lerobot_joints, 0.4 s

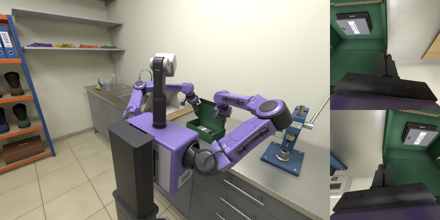R joints 142 33 57 107 -54 -77 80, 540 -113 153, 49 2 -87, -11 99 -4, 7. L joints 130 39 66 99 -55 -77 55, 578 122 153, 46 -16 -87, 40 92 4, 7. Torso joints 675. Base. Camera -376 -427 579, 68 63 -37, 68 -73 2
{"right_j1.pos": 142.3, "right_j2.pos": 32.9, "right_j3.pos": 56.5, "right_j4.pos": 106.8, "right_j5.pos": -53.8, "right_j6.pos": -76.8, "right_j7.pos": 79.7, "right_grip.pos": 8, "left_j1.pos": 129.9, "left_j2.pos": 39.2, "left_j3.pos": 66.3, "left_j4.pos": 99.2, "left_j5.pos": -55.4, "left_j6.pos": -77.2, "left_j7.pos": 54.8, "left_grip.pos": 7, "t1.pos": 675.0, "forward.pos": 0.0, "left.pos": 0.0, "turn_left.pos": 0.0}

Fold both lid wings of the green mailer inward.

{"right_j1.pos": 151.4, "right_j2.pos": 18.9, "right_j3.pos": 47.2, "right_j4.pos": 114.7, "right_j5.pos": -67.4, "right_j6.pos": -72.4, "right_j7.pos": 121.6, "right_grip.pos": 7, "left_j1.pos": 133.0, "left_j2.pos": 37.5, "left_j3.pos": 60.0, "left_j4.pos": 110.0, "left_j5.pos": -81.3, "left_j6.pos": -63.9, "left_j7.pos": 85.1, "left_grip.pos": 5, "t1.pos": 674.4, "forward.pos": 0.0, "left.pos": 0.0, "turn_left.pos": 0.0}
